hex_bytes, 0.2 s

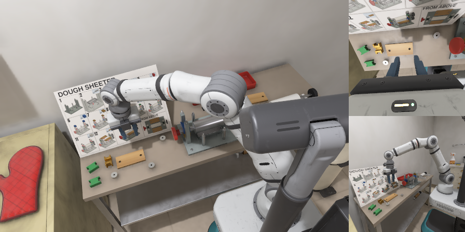R -254 793 613, 0 100 0, 96 0 29, 35. Base. Camera 1697, -8 75 65, 99 10 0

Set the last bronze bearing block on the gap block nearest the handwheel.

7FF5AC8CF800800800ADB800800800
